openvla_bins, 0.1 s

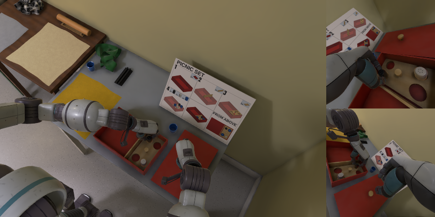R 77 202 1087, -1 37 93, -2 -93 37, 32, tips 21 32 153, 30 84 154, 5 84 155. L -70 142 1305, 1 46 89, -97 22 -10, 13, tips 22 -35 153, 23 -81 154, 9 -56 79. Base. Camera 1287, 1 -45 -90

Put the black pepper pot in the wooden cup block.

128 128 128 128 128 128 68 128 128 128 128 128 128 128 128 128 128 128 128 128 128 128 0 128 128 128 128 128 128 128 128 128 128 128 128
